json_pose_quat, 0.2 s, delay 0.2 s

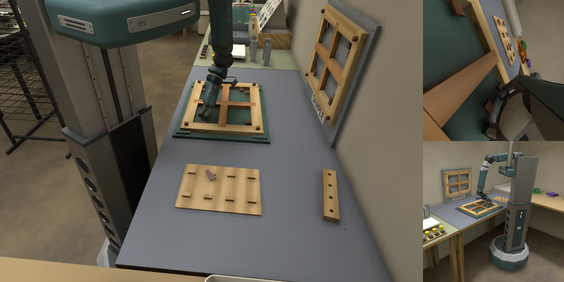R 48 301 812, -37 -21 -90, 50 -86 0, 3, tips 18 33 106, 19 59 107, 6 43 71. Base. Camera 572 -390 1366, -45 65 -62, 82 57 1
{"arm": {"position": [0.048, 0.301, 0.812], "rotation": [0.055, 0.942, 0.255, -0.211], "gripper": 0.003, "thumb": [0.018, 0.033, 0.106], "index": [0.019, 0.059, 0.107], "middle": [0.006, 0.043, 0.071]}, "base": [0.000, 0.000, 0.000]}

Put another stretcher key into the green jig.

{"arm": {"position": [0.048, 0.301, 0.826], "gripper": 0.000, "thumb": [0.019, 0.037, 0.104], "index": [0.020, 0.054, 0.106], "middle": [0.006, 0.043, 0.066]}}
